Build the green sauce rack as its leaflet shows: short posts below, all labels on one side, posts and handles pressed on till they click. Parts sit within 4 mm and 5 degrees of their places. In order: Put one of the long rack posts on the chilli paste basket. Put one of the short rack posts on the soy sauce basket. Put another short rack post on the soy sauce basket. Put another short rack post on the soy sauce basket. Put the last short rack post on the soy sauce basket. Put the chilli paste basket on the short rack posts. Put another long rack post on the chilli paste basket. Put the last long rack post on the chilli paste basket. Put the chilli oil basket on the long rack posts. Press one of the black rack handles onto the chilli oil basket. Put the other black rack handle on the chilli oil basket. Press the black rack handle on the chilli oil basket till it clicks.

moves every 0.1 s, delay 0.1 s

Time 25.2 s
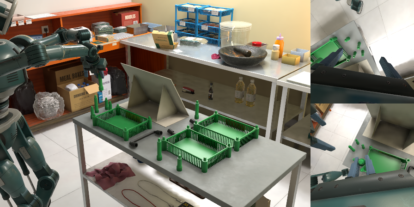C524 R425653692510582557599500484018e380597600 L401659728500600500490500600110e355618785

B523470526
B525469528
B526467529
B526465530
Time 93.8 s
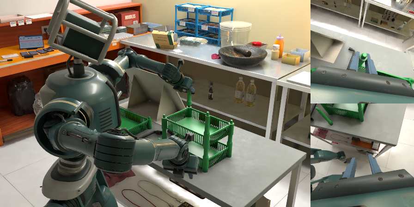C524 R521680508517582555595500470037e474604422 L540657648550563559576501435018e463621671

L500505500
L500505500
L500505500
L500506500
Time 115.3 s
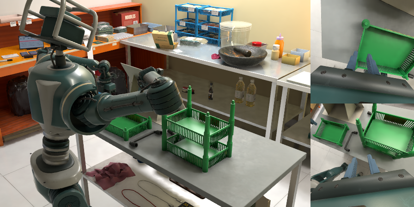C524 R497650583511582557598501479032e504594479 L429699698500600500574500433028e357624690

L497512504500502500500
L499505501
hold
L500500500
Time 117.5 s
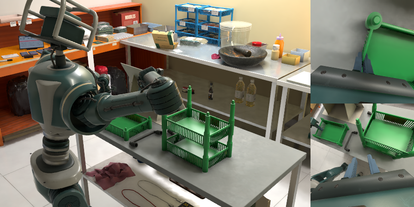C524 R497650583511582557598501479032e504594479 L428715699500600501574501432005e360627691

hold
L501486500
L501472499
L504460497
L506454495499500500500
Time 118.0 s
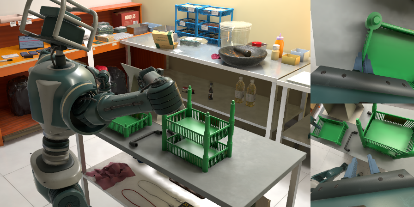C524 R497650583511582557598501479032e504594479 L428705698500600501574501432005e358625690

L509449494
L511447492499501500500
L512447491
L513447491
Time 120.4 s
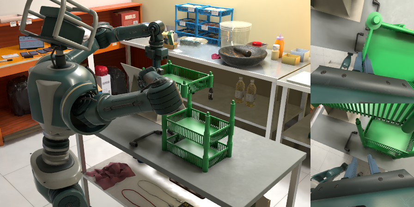C524 R497650583511582557598501479032e504594479 L504635645499600501569501427005e437597672

L544504469
L541508471
L531511479499501499500
L521513487
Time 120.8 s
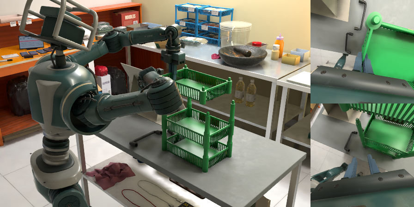C524 R497650583511582557598501479032e504594479 L521639632499600501568501427005e451598655

L511510494
L505507497
L502503499
hold
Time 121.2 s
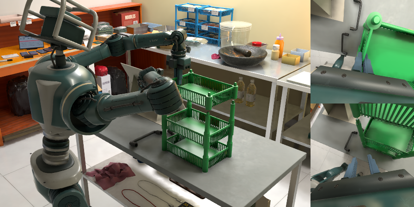C524 R497650583511582557598501479032e504594479 L524641631499600501568501427005e453600652

L501499500499500499500
hold
hold
hold
L499501500
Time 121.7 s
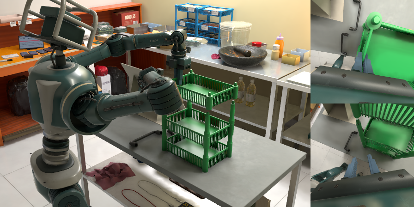C524 R497650583511582557598501479032e504594479 L524641631500600500568501427005e453600652

L498502500500500499500
L498504500
L498504500
L498505500
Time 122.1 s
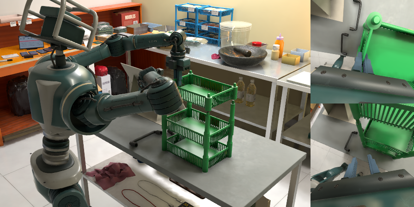C524 R497650583511582557598501479032e504594479 L523643631500600501568501427005e452601653

L499505500
L500505500
L500504500
L500505500
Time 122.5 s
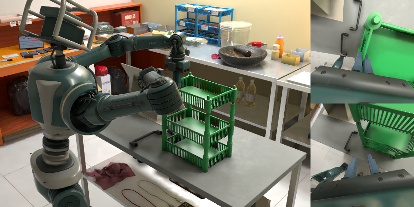C524 R497650583511582557598501479032e504594479 L523645631500600501568500427005e452602654

L500505500
L500505500
L500504500
L500504500
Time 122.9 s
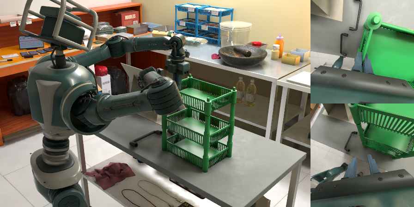C524 R497650583511582557598501479032e504594479 L523647631500600501568500427005e452603655

L500505500
L500505500
L500507500
L500500500
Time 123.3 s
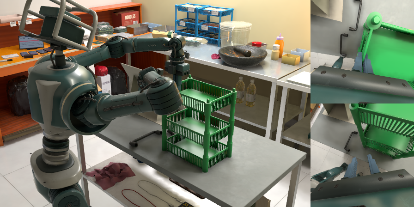C524 R497650583511582557598501479032e504594479 L523648631501600501568500427005e452603655

hold
hold
hold
hold
hold
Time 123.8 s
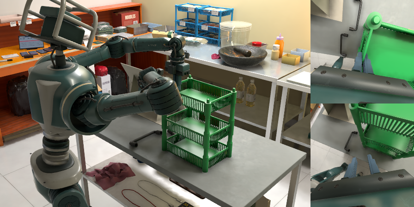C524 R497650583511582557598501479032e504594479 L523648631500600501568501427005e452603655

L500500500500500500523
hold
hold
hold
hold
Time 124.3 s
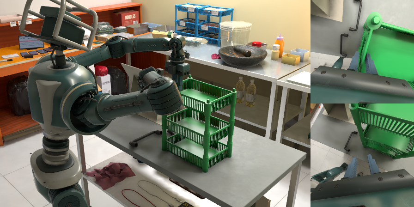C524 R497650583511582557598501479032e504594479 L523648631500600501568501427028e452603655

hold
R498500506499501501500 L500493499
R493500518497503501500 L500481499
R489501531495505502500 L497470504500497500504
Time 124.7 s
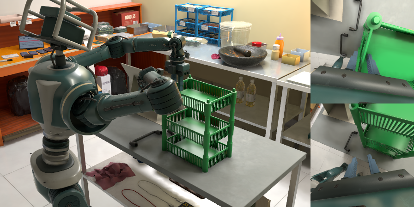C524 R497650585511582556597502478032e506591485 L523646631500600501568501427028e452601654

R485501543494507503500e510468567 L491464512500493500500
R482501549493508504500e504470575 L481467522500488500500
R480501550493508504500e498477575 L472478531500482500500
R480501550493508504500e493485572 L467486538499478500500
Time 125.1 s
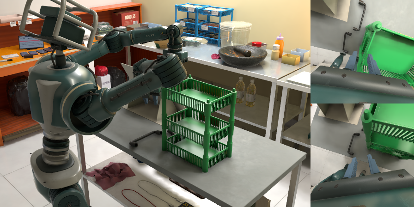C524 R490650603512588546595504468032e508579515 L517632637501600501577500436032e446595661

R480501550493508504500e489491569 L465490540499477501500
R481507547492508504500e486498566 L465493539500477501500
R482518543492509505500 L465495539500477501500
R486531534492509505500 L465497539500477500500
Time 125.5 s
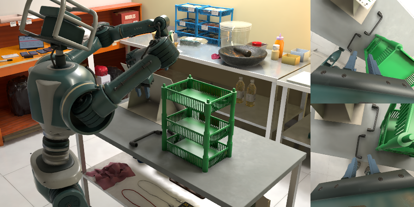C524 R482652623511594533590505456032e503578543 L502629653500600501594500466032e431594675

R491544522492509504500 L465499540500477500500e459495524
R496551513493508503500 L465500540500478501500e459494520
R497554509493508504500 L465500540499477501500
R496554509493508504500 L465501539499477500500
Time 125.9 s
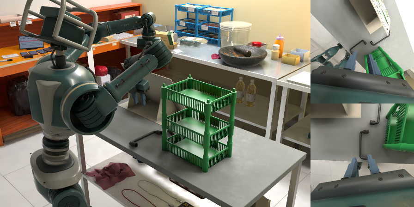C524 R478671632508598520583505444032e500589560 L487628670500600501600500499032e414593685

R496554509493508504500 L465501540500477500500
R496552509493508504500 L465504540500477501500
R496550508493507504500 L466510538500476501500
R496544507494506503500e495543517 L468519536500475500500
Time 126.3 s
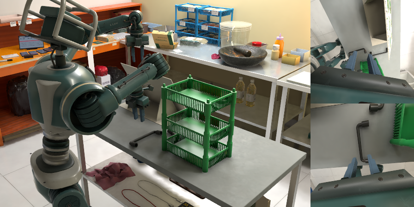C524 R476694636503600508575503434032e497606572 L472630687500600500594500533032e398597691

R496532506496505502500e497536510 L471528533500476500500
R498520503498503501500e499527505 L475534529500477501500
R499511502499502501500e501517500 L478537525500478501500
R500505501e501510500 L482533520500481500500
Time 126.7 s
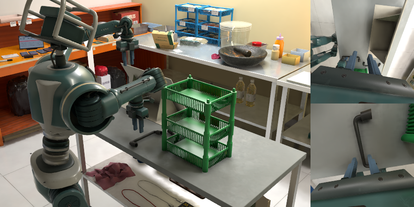C524 R475707638501600501571501429032e496619574 L460642700500600500577500564032e386605694

L486526516500485500500
L491516509500491500500
R500500500 L497507504
hold
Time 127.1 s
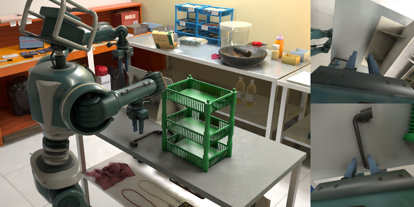C524 R475708638500600501570501429032e497619574 L454652706500600500563500577032e381608694

L500500500500500500500
hold
R499504500499500500500
R499510499498501501500
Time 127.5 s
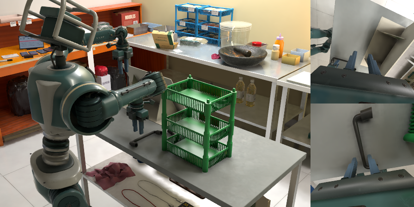C524 R475708638500600501570500429032e496620575 L454652706500600500563500577032e381608694

R500516499
R500519500500501501500
R499519500e500521499
R500517500e500522499
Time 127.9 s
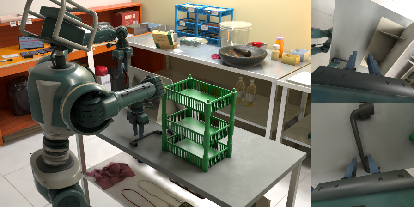C524 R475716638499600500569501428032e496627575 L454652706500600500563500577032e381608694

R501512500
R500505500500500500500
R499501500
R499500500500500500468
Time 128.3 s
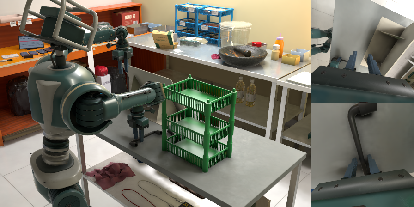C524 R475719638499600499569501428032e495630575 L454652706500600500563500577032e381608694

hold
hold
hold
hold
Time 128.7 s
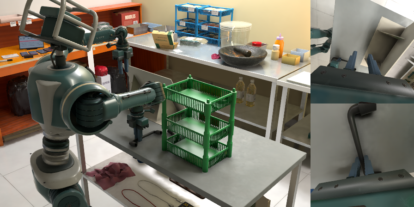C524 R475719638499600499569501428013e495630575 L454652706500600500563500577032e381608694

hold
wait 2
R500487500
R500472500500500501500
R499460501503500504500
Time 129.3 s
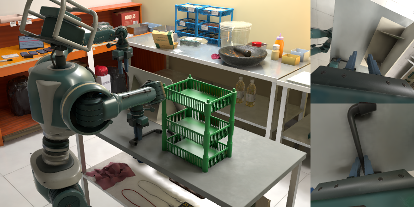C524 R475711638498600500569502428013e497626574 L454652706500600500563500577032e381608694

R498454501506500507500
R498447502510499511500
R497444502512499513500
R496443503512499514500
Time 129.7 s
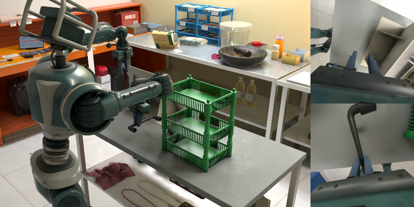C524 R474688639482597516568524430013e505617564 L454652706500600500563500577032e381608694

R495442503513499515500
R496443503513499515500
R497441503513499514500
R496441503513499514500
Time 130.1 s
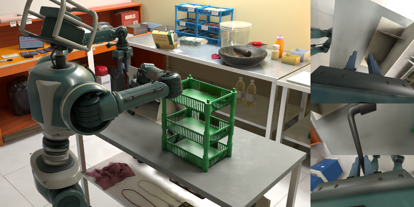C524 R473666640465588531562547437013e512613552 L454652706500600500563500577032e381608694

R496441503513499514500
R497440503513499515500
R497440503513499515500
R497441503513499514500
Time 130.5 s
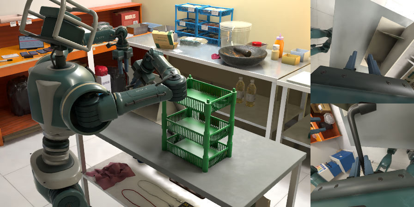C524 R471637641446569548549572451013e515613545 L454652706500600500563500577032e381608694

R497440503513499514500
R499439502514499515500
R502440500514499515500
R516448494515499517500
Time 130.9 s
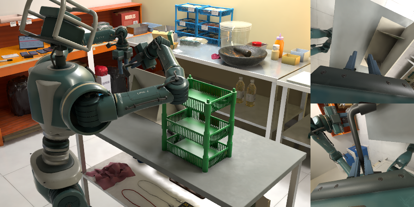C524 R472611641433545559532589468013e517614542 L454652706500600500563500577032e381608694

R530457487517498518500
R542474481516498517500
R549487478515499516500
R551494477514499515500
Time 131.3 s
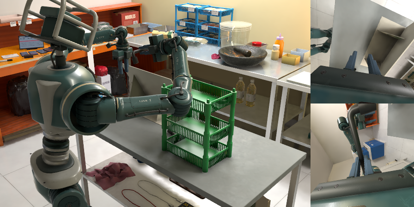C524 R488602634425517564512598488013e519626534 L455652706500600500563500577032e381608694

R552495477513499514500
R551496477513499514500
R549496478512499513500
R540497482510499511500
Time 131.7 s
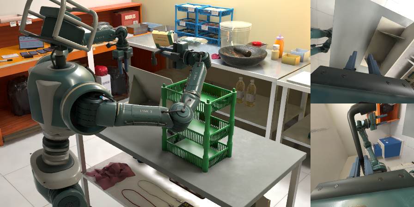C524 R512600623424487564490599509013e518637531 L455652706500600500563500577032e381608694

R528497487507499508500
R514498493504499504500 L500500500
R504499498
R500500501500500500500
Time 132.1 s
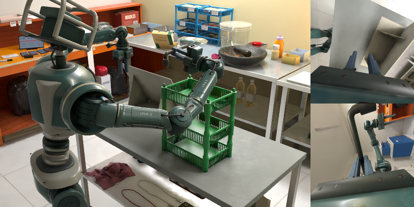C524 R518599620424480562485598514013e517639532 L455652706500600500563500577032e381608694

hold
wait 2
B500499500
B502495498
B504490496
